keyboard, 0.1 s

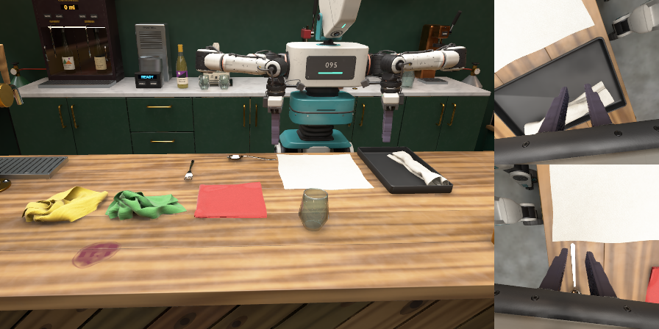R 108 455 1266, 3 100 0, -15 1 -99, 35. L 508 437 1246, 8 100 0, 26 -2 97, 32. Base. Camera 1463, 0 40 91, 100 -1 0

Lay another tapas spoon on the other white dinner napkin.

R> a13 f3 w1 q2 j1 L> a1 f1 w6 q2 j1 x4
